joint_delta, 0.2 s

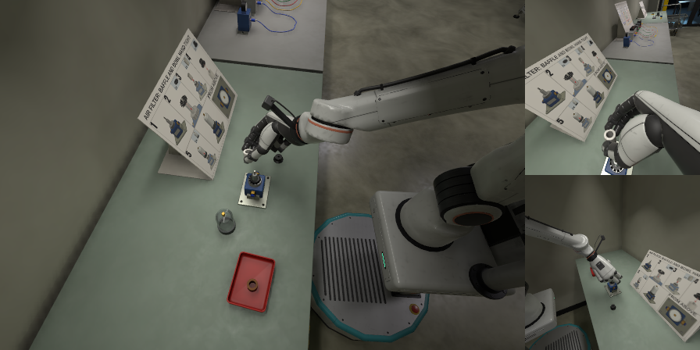R joints 7 -8 128 -51 38 120, 593 -124 152, 59 21 -78, 0 -97 -26, 20, tips 21 47 176, 34 88 178, 9 89 178, -15 61 79, -31 60 72. Torso joints 486. Base. Camera 543 300 722, 2 -53 -85, -100 -5 1

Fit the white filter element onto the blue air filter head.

R401504498329654631485t502515496i498492497m500492497r500500500l501500500 B500500500
